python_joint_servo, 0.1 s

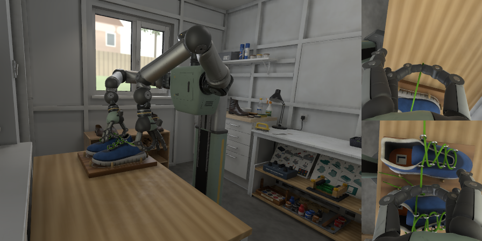R joints 95 42 -104 110 -56 11 152, 489 -75 909, -4 42 -91, 99 14 3, 0, tips 0 -8 129, 23 78 145, 0 4 130, -23 77 145. L joints 122 29 -133 115 -67 14 -1, 471 236 927, -4 21 -98, 98 21 1, 0, tips 0 8 129, 23 -78 145, 0 -5 132, -23 -77 145. Torso joints 714. Base. Camera 876 1026 1216, -58 -80 -17, -82 58 5
right.servo_j([1.662, 0.730, -1.809, 1.924, -0.984, 0.193, 2.647])
right.gripper.move(0.000)
right.move_thumb(0.000, -0.008, 0.129)
right.move_index(0.023, 0.078, 0.145)
right.move_middle(0.000, 0.004, 0.130)
right.move_ring(-0.023, 0.077, 0.145)
left.servo_j([2.131, 0.498, -2.327, 2.007, -1.174, 0.250, -0.015])
left.gripper.move(0.000)
left.move_thumb(0.000, 0.008, 0.129)
left.move_index(0.023, -0.078, 0.145)
left.move_middle(0.000, -0.005, 0.132)
left.move_ring(-0.023, -0.077, 0.145)
torso.move(0.714)
base.move(0.000, 0.000, 0.000)

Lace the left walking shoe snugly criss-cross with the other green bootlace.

right.servo_j([1.664, 0.745, -1.809, 1.931, -0.986, 0.195, 2.641])
right.move_thumb(0.000, 0.006, 0.119)
right.move_index(0.023, 0.079, 0.145)
right.move_middle(0.000, -0.018, 0.112)
right.move_ring(-0.023, 0.078, 0.145)
left.servo_j([2.135, 0.510, -2.332, 2.012, -1.176, 0.246, -0.022])
left.move_thumb(0.000, -0.007, 0.117)
left.move_middle(0.000, 0.020, 0.112)
